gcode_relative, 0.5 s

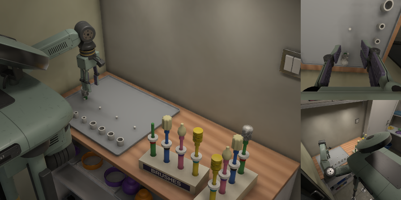R 606 253 127, 0 -1 -100, -100 -9 0, 48. Base. Camera -240 -874 993, 60 56 -57, 67 -74 -2

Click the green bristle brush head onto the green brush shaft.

G91 G1 X16.6 Y72.4 Z-24.0
